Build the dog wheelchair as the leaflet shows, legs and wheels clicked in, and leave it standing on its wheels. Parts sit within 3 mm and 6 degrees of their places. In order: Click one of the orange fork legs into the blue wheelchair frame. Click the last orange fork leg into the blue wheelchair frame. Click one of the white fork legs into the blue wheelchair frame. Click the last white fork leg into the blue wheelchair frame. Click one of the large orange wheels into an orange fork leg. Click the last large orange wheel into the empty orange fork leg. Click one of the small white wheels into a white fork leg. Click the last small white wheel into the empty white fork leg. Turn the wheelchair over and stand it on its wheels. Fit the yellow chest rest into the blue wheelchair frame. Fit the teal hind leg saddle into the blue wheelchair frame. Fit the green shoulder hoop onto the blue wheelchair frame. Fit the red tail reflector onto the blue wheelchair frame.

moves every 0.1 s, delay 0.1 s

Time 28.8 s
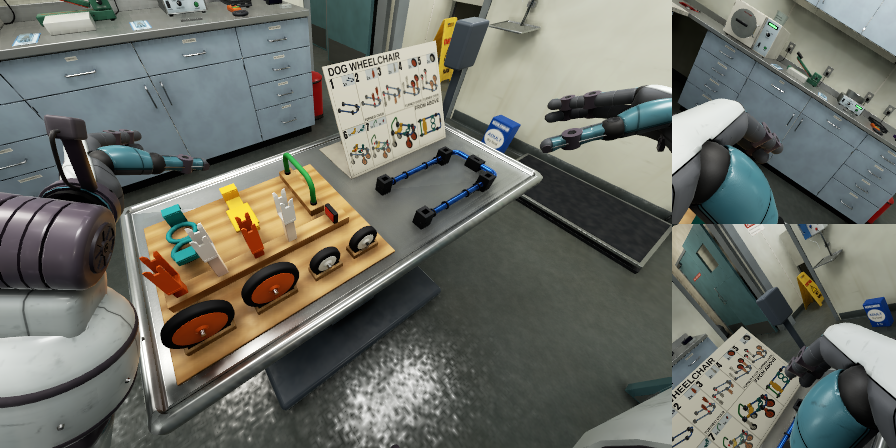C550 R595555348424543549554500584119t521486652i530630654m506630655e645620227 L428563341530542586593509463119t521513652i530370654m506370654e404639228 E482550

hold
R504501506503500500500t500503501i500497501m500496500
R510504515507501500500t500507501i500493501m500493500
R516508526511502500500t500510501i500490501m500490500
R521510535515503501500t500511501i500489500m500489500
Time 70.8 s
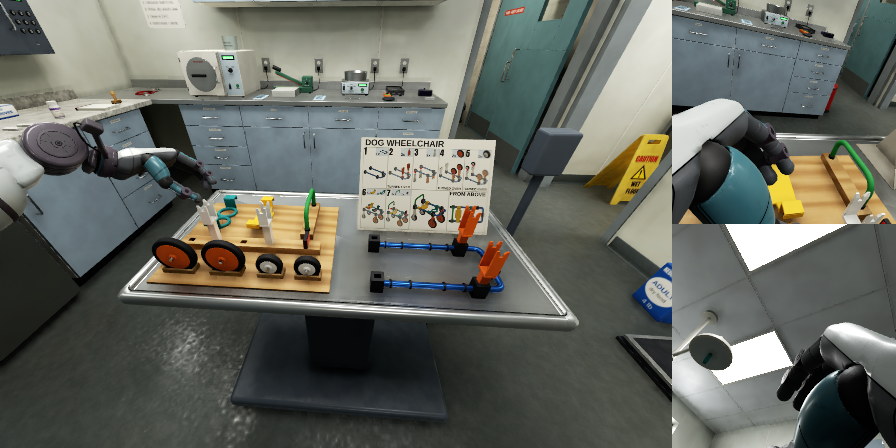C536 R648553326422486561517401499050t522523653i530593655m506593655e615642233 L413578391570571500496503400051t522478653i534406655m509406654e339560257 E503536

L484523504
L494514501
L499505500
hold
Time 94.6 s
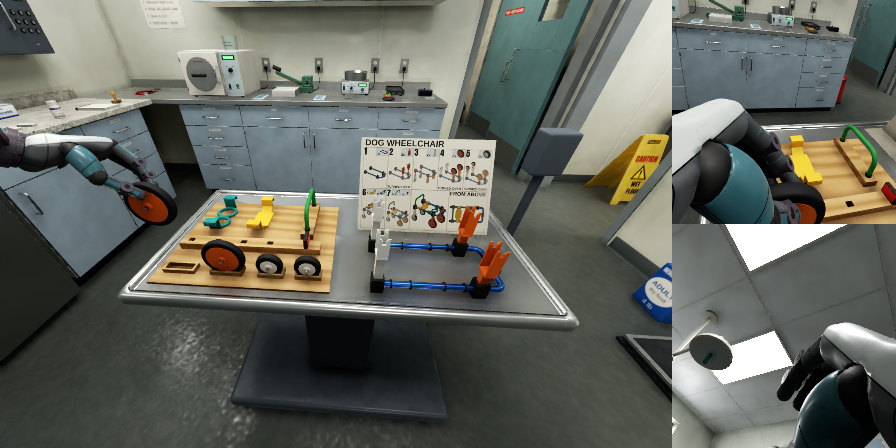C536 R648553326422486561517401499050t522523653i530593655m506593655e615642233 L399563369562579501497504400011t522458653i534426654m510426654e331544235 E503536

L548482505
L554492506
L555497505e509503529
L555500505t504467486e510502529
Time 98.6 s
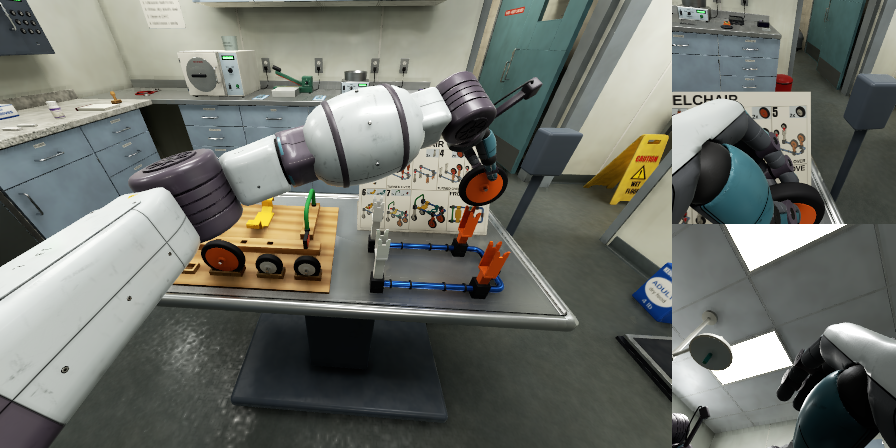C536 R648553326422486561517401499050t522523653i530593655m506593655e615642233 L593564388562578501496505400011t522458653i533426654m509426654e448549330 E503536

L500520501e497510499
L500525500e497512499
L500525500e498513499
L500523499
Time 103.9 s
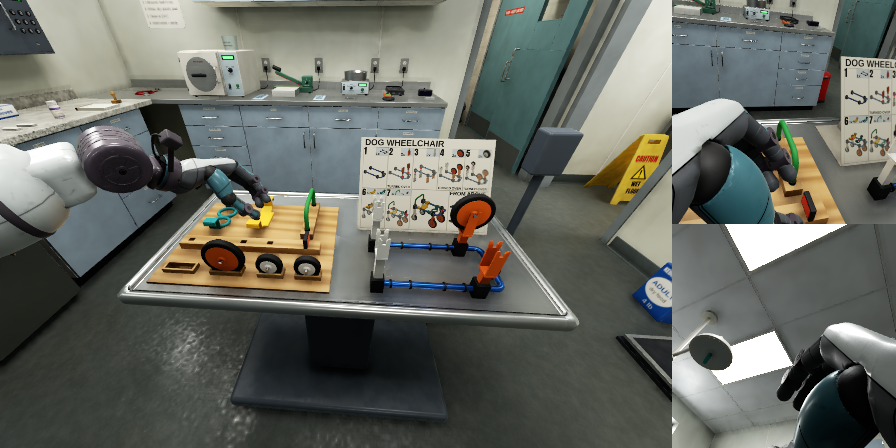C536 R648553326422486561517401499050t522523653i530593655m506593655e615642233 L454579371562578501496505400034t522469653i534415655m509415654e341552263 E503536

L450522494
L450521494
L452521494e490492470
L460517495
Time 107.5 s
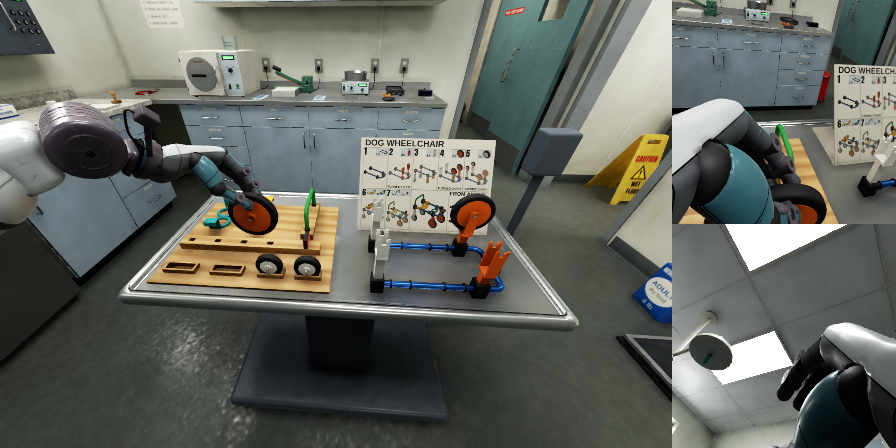C536 R648553326422486561517401499050t522523653i530593655m506593654e615642233 L458567364562579501496504400012t521459653i534427655m509426654e339548258 E503536

L540465496e518489534
L543468496
L546476495t505469488m499515493
L549481495
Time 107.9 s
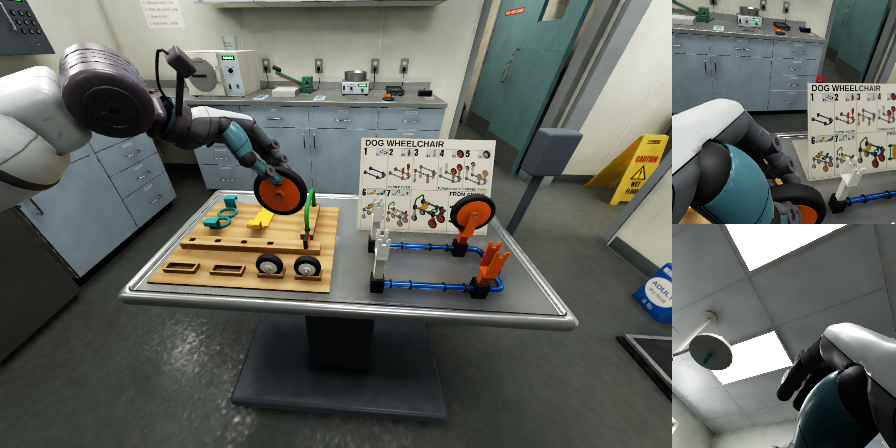C536 R648553326422486561517401499050t522523653i530593655m506593655e615642233 L476552362562579501496504400012t521459653i534427655m509426654e346545273 E503536

L552488495e530493540
L553494494e531492538
L553497494e535495538
L553499494e537497537
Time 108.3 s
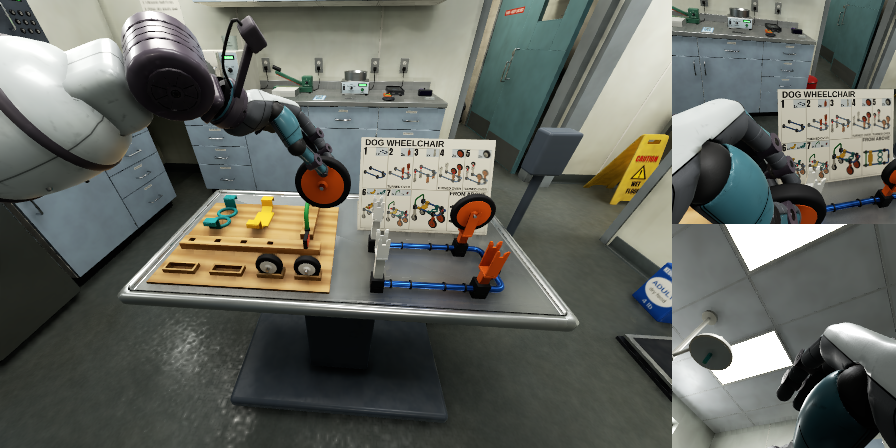C536 R648553326422486561517401499050t522523653i530593655m506593655e615642233 L498548360562579501496504400012t522459653i534427655m509426654e358542290 E503536

L553500494e540495536
L553500494e541495534
L553501494e545497533
L553501495e547496531
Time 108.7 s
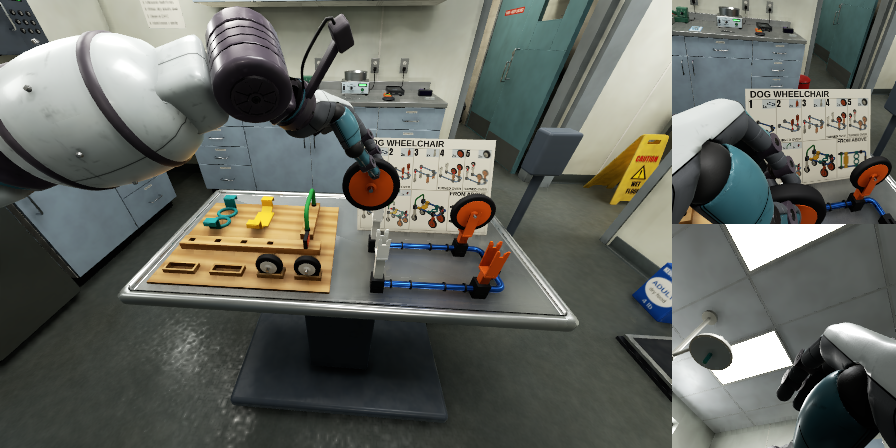C536 R648553326422486561517401499050t522523653i530593655m506593654e615642233 L521548357562579501496504400012t522459653i534427655m509426654e375540306 E503536

L553502495e546496528
L553504494e549497526
L553507494e550500524
L552509494e550501521
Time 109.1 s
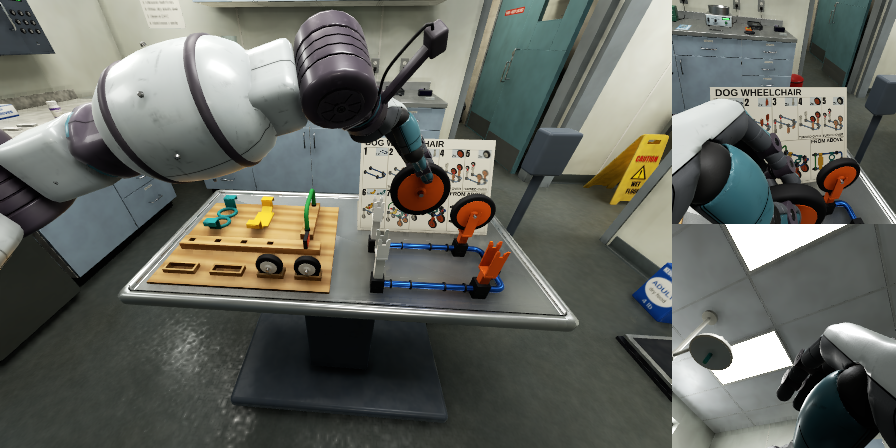C536 R648553326422486561517401499050t522523653i530593655m506593655e615642233 L545549355562579500496504400012t522459653i534427655m509426654e395539318 E503536

L552510495e550502518
L552511495t506469488i496517493e550500515
L552512494e550502513
L551513494e550505511
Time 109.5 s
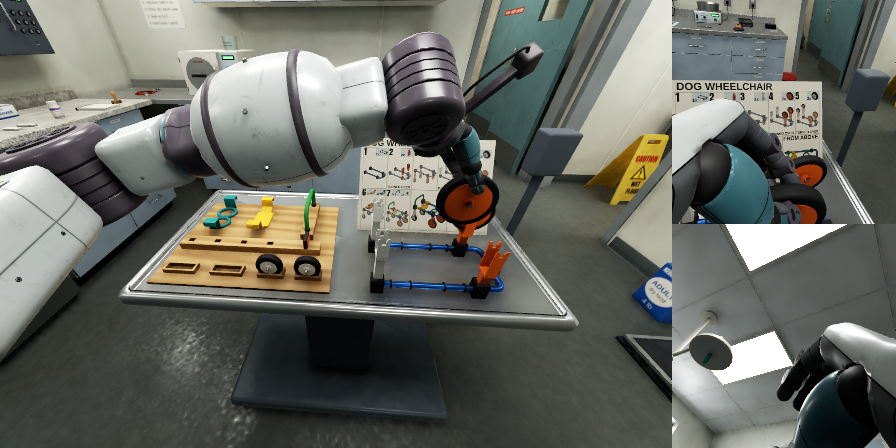C536 R648553326422486561517401499050t522523653i530593655m506593655e615642233 L567554353562579500496504400012t522459653i534427655m509426654e417540326 E503536

L549513495e548503508
L544512496
L529515497
L514518498
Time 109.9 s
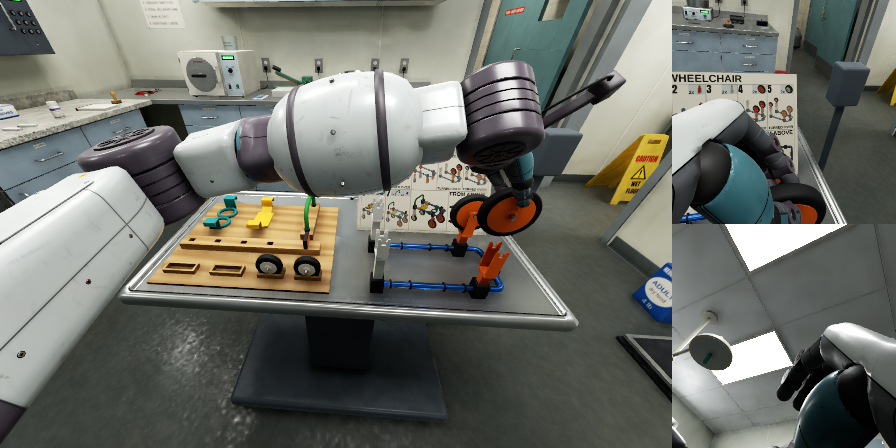C536 R647553326422486561517401499050t522523653i530593655m506593655e614642233 L588559350562579500495504400012t522459653i533427655m509427654e437541330 E503536

L503512500
hold
L499500500500499500500
hold
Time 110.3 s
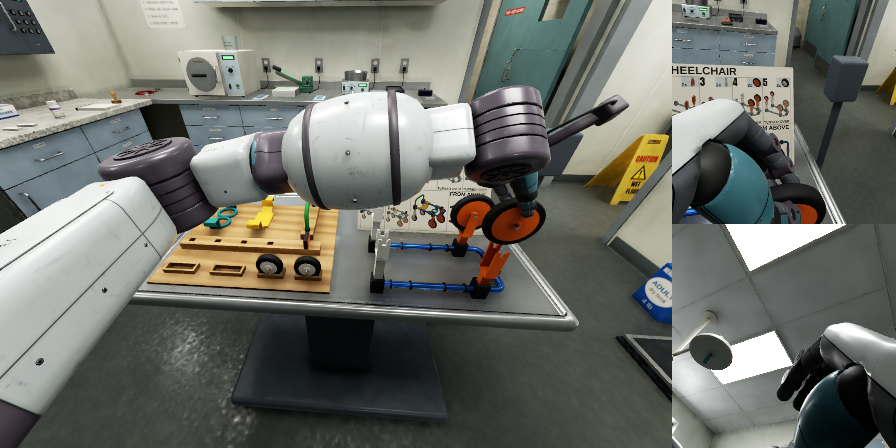C536 R648553326422486561517401499050t522523653i530593655m506593655e615642233 L590564350562578501496504400012t522459653i533427655m509427654e441545330 E503536

hold
L501502502500501500500
L502506502499502500500
L501514501e498506500
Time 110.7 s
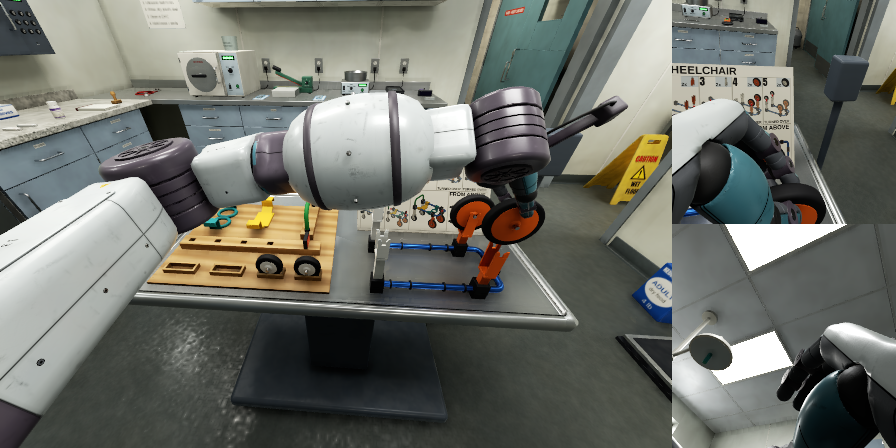C536 R648553326422486561517401499050t522523653i530593655m506593655e615642233 L590564351562578500496504400012t522459653i533427655m509427654e441545330 E503536

L500520500e498509500
L500524500e498514499
L500525500e498516499
L500523500e498514499
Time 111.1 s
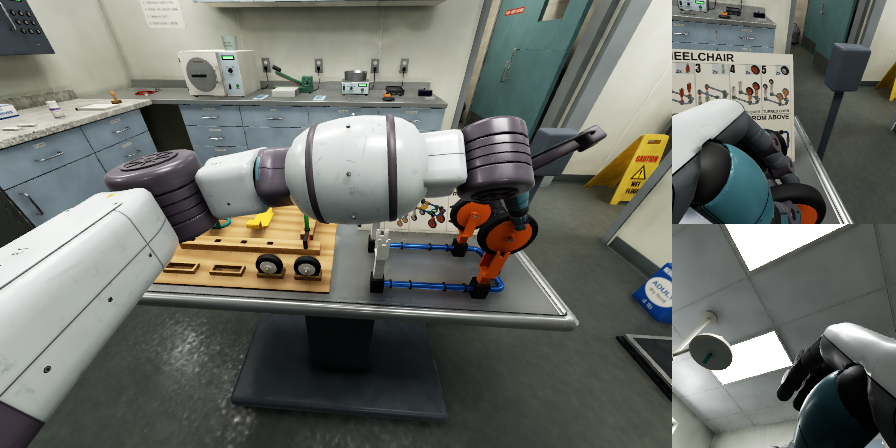C536 R648553326422486561517401499050t522523653i530593655m506593655e615642233 L590573351562579499495503400012t522459653i533427655m509427654e441549330 E503536

L500520500e499513499
L500515500e499509499
L499514500e499508499
L500514500e499509499
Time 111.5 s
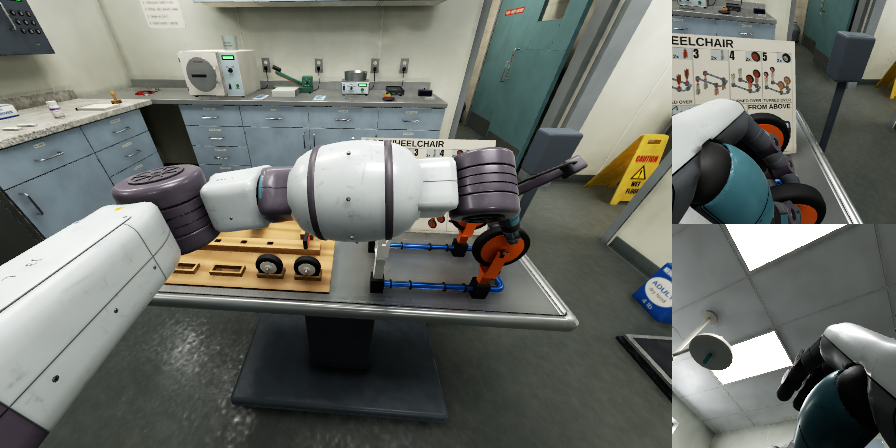C536 R648553326422486561517401499050t522523653i530593655m506593655e615642233 L590581351562578499495503400012t522459653i533427655m509427654e440554330 E503536

L500515500e499509499
L500517500t504468487e499509499
L500522500t502467486e500511499
L501522501t502466486i497519493m499515493
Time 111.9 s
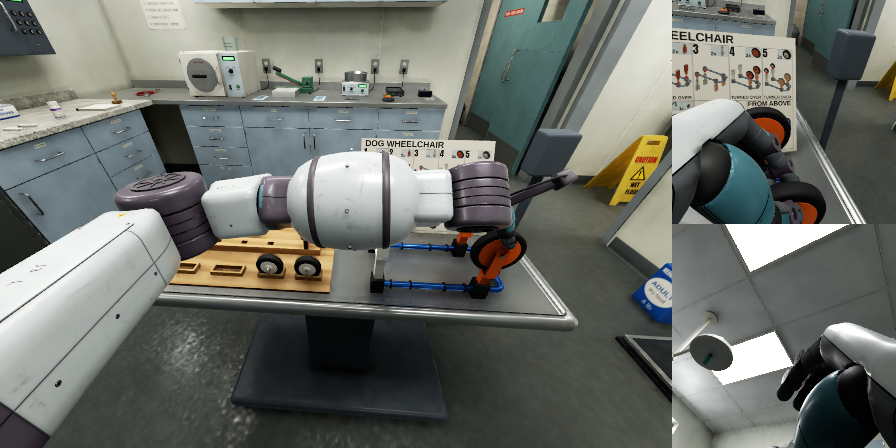C536 R648553326422486561517401499050t522523653i530593655m506593655e615642234 L590584351563578500494504400011t525458653i534426655m509427653e440557330 E503536

L501521501t502464484i496521492m498517492
Lt501461482i496524491m498519491
hold
L502519502t500470487i496518493m499515493
L502514501t499489497i497506498m499505498
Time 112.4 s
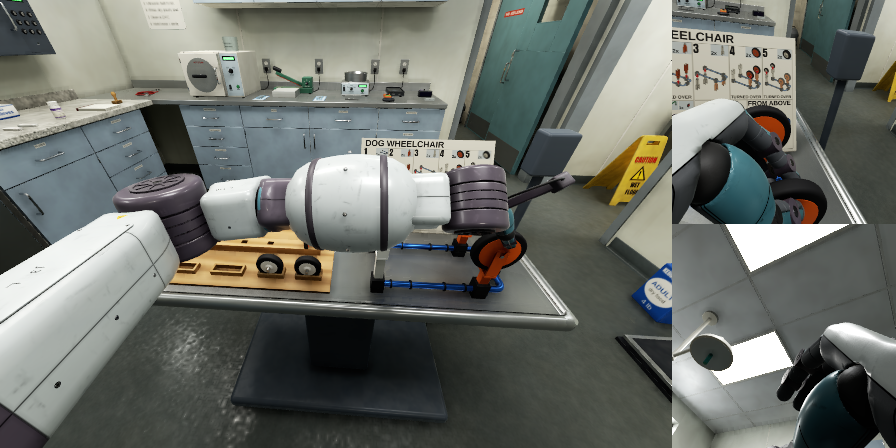C536 R648552326422486561517401499050t522523653i530593655m506593654e615642234 L590584351563577500494505400011t527457652i536426655m510426654e439558330 E503536

L501509500499500501500t499500500i498500500m499500500
L501505500500500500500t499501500i499500500m499500500
L501501500t499500500
L500499500
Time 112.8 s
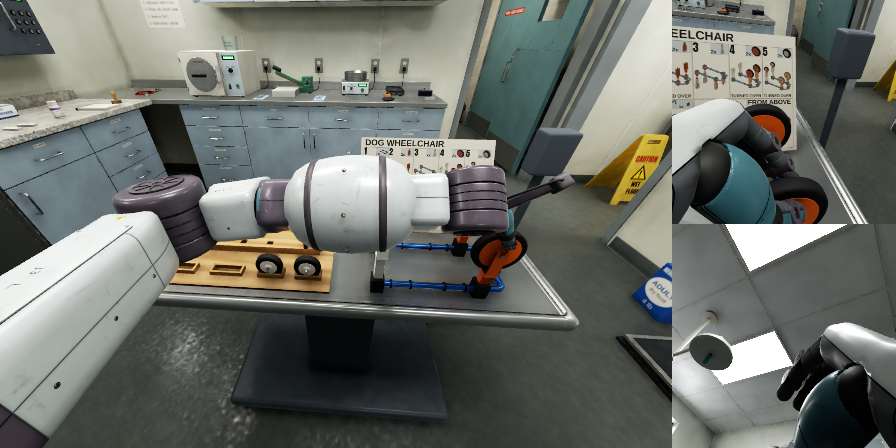C536 R648553326422486561517401499050t522523653i530593655m506593654e615642233 L590585350563577500494505400014t527459653i534424656m509425654e439558329 E503536

L500499500500500500500t500501500i500498500m500498500
Lt499505500i500493499m500494500
Lt497507500i500491499m500492500
Lt496506500i500495499m500494500
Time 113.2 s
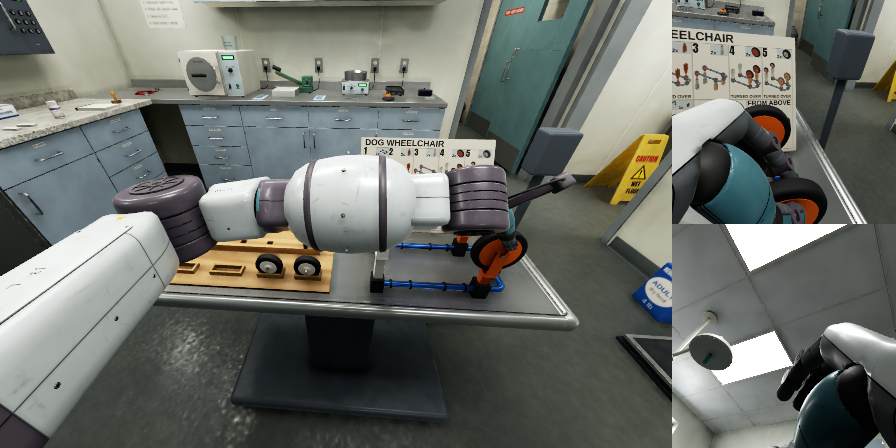C536 R648553326422486561517401499050t522523653i530593655m506593655e615642233 L590584350563577500494505400018t526461653i534422655m509422654e439558329 E503536

Lt496503500i500499500m500498500
hold
L499499500t499503500i500499500m500498500
L493490500i500498500e494491500
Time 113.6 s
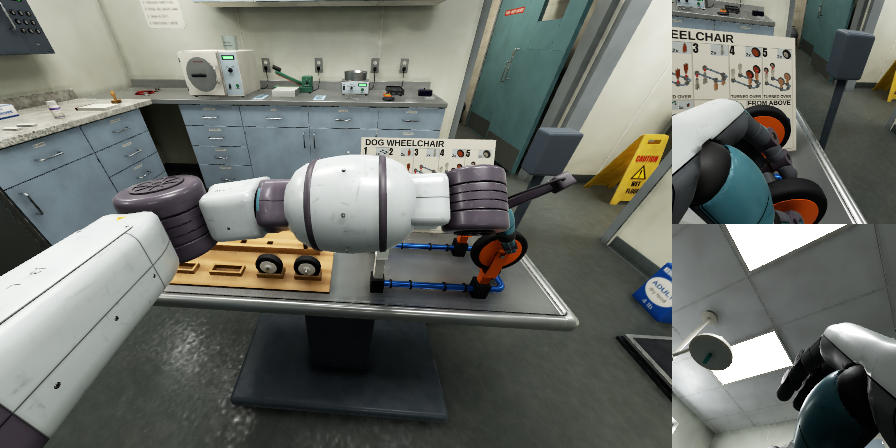C536 R648553326422486561517401499050t522523653i530593655m506593655e615642233 L590584350563577500494505400029t522467653i534417655m509417654e439558329 E503536

L484480501e486484500
L470477502500500502500e474481499
L457481503500500505500e464480497
L450487505500500507500e458481494
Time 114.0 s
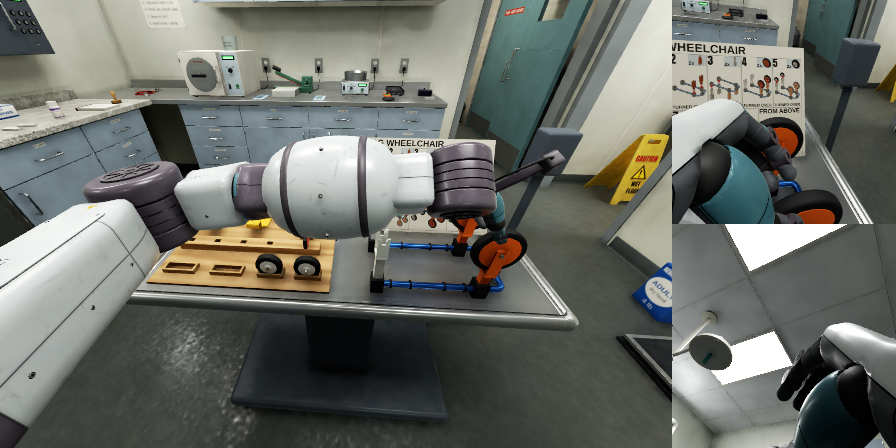C536 R648553326422486561517401499050t522523653i530593655m506593655e615642233 L580577351562579501494505400034t522469653i534415655m509415654e432553329 E503536

L447492506500500507500e456484491
L447495506500500507500e457485489
L447497506500500508500e457486487
L447497506500500508500e458486485
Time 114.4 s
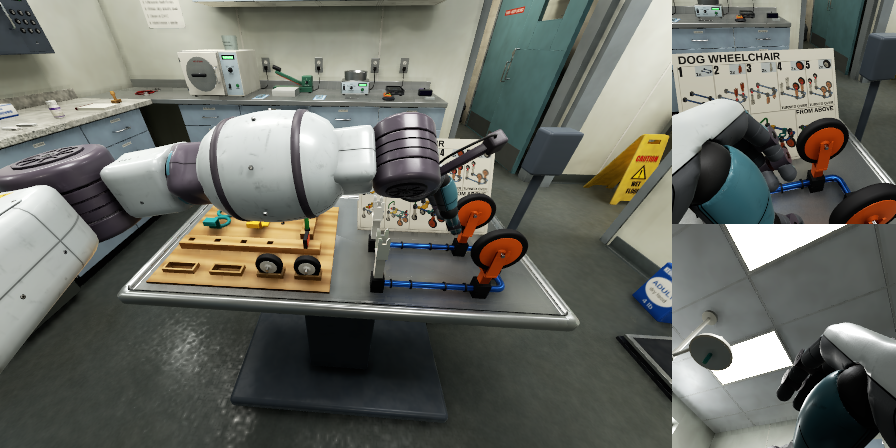C536 R648552326422486561517401499050t522523653i530593655m506593655e615642233 L557574353554584501494505400034t522469653i534415655m509415654e414545325 E503536

L446497506500500508500e458487483
L446499506500500508500e458489481
L447499506500500508500e461489480
L448499506500500508500e462490479
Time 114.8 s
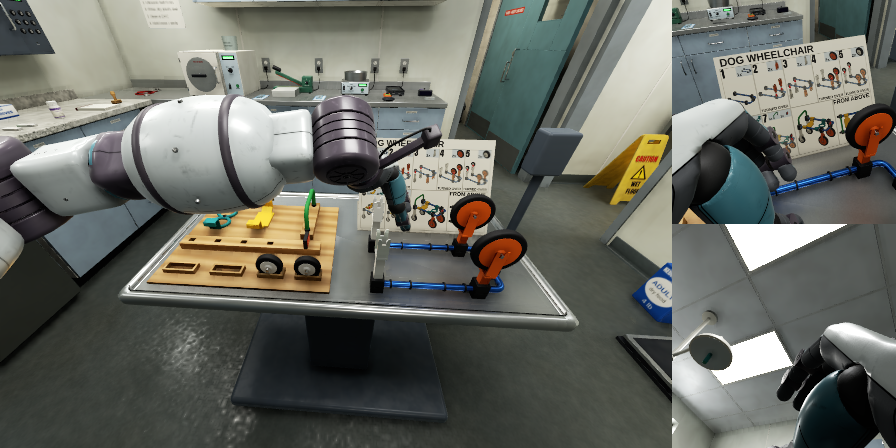C536 R648553326422486561517401499050t522523653i530593655m506593655e615642233 L533573356544590502494505400034t522469653i534415655m509415654e395541318 E503536

L448500506500500508500e464493478
L447501506500500508500e464493476
L447502506500500508500e466494475
L448506506500500508500e467496474
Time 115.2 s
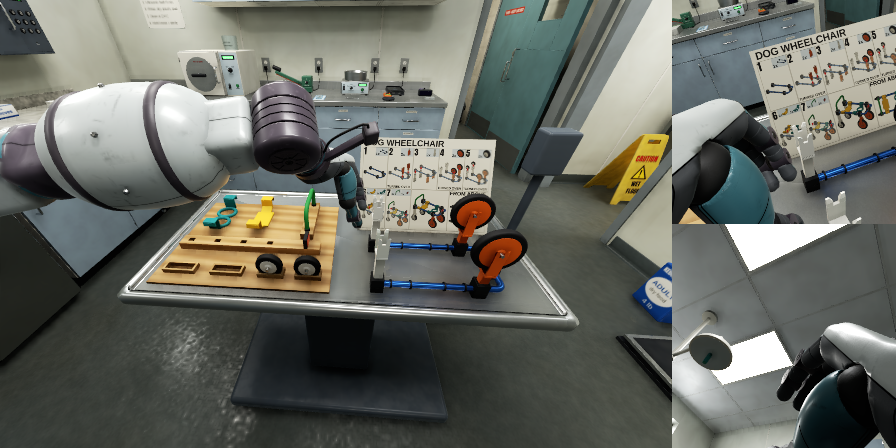C536 R648553326422486561517401499050t522523653i530593655m506593655e615642233 L510573359533594503494505400034t522469653i534415655m509415654e379537308 E503536

L449511506500500508500e469501474
L451517506500500507500e471505474
L452522506500499507500e473505474
L454525505501499507500e475505474
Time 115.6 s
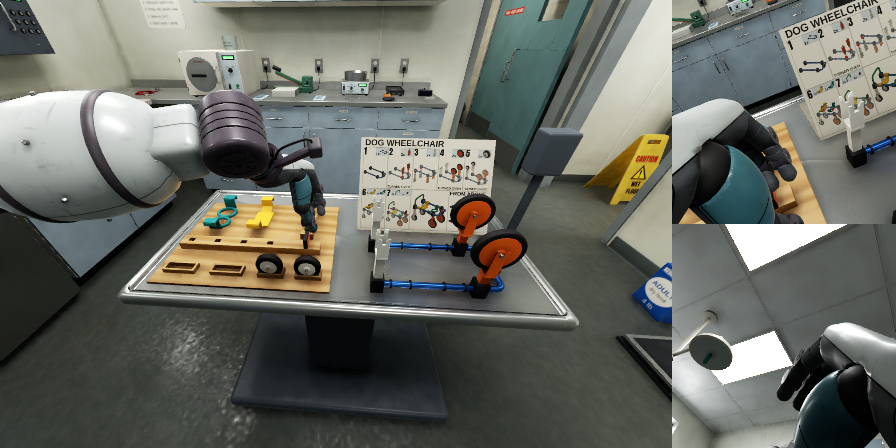C536 R648553326422486561517401499050t522523653i530593655m506593655e615642233 L487579361523597503494505400034t522469653i534415655m509415654e365538296 E503536

L455527504501500507500
L456530504500500506500
L457528506500500506500
L465523505500500505500
